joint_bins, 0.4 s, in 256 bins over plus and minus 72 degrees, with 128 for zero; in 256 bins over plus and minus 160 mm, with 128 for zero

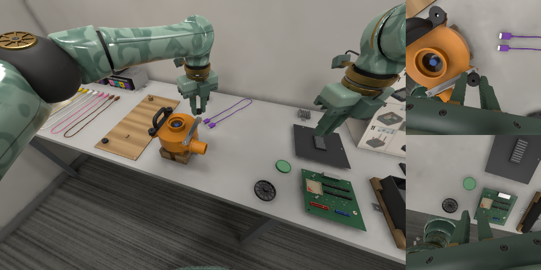R joints 128 63 -105 116 142 -115 81, 441 -302 1019, 0 -2 -100, 17 -99 2, 14. L joints 112 4 -101 62 137 -104 118, 583 14 970, 0 0 -100, 48 -88 0, 23. Torso joints 258. Base. Head 0 48. Camera 179 0 1291, 67 0 -74, 0 -100 0

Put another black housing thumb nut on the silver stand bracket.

128 128 128 128 128 128 128 32 126 128 128 129 126 130 128 31 128 128 128 128 128 128
